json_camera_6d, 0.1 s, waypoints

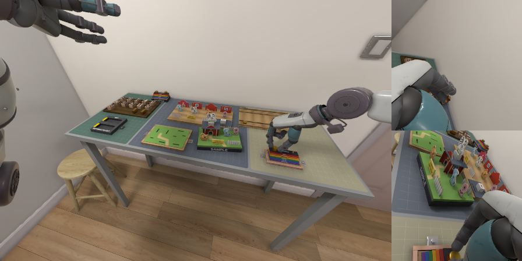R 323 60 578, 0 79 61, -71 -43 56, 5, tips 22 39 153, 24 74 156, 9 55 84. L -227 -266 355, 72 -25 65, 69 13 -71, 119, tips 21 14 152, 30 -130 154, 6 -130 154. Base. Camera 455, 0 -79 -62
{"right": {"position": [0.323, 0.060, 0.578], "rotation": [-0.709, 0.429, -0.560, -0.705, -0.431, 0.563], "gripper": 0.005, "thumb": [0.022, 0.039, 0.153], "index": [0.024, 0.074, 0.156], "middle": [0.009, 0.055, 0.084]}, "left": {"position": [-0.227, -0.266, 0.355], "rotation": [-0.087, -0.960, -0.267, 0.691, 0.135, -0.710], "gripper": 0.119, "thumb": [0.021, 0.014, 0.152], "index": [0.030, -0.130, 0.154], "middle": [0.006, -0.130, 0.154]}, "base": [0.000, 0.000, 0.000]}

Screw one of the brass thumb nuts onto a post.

{"right": {"position": [0.326, 0.061, 0.579], "rotation": [-0.887, 0.283, -0.366, -0.462, -0.535, 0.707], "gripper": 0.000, "thumb": [0.023, 0.046, 0.152], "index": [0.025, 0.067, 0.154], "middle": [0.009, 0.055, 0.084]}, "left": {"position": [-0.228, -0.266, 0.355], "rotation": [-0.087, -0.960, -0.267, 0.691, 0.135, -0.710], "gripper": 0.119, "thumb": [0.021, 0.013, 0.152], "index": [0.030, -0.130, 0.154], "middle": [0.006, -0.130, 0.154]}, "base": [0.000, 0.000, 0.000]}
